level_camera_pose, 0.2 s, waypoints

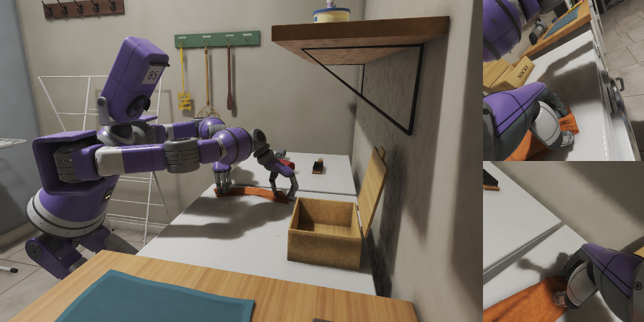R 145 413 1041, 0 100 0, 99 0 -15, 32, tips 15 23 124, 21 71 125, 4 69 125, -13 72 123. L -88 413 1097, 0 100 0, -24 0 97, 32, tips 15 -23 124, 21 -70 125, 4 -70 125, -13 -69 122. Base. Camera 435, 0 27 96, 100 1 0
R536603510500600500599500485032t500500500i500500500m500500500r500500500 L478603524500600500476500597032t500500500i500500500m500500500r500500500 B500500500

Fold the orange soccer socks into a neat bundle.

R536603511500600500599500485038t500497500i500502500m500503500r500501499 L478603524500600500476500597038t500503500i500497500m500497500r500496500
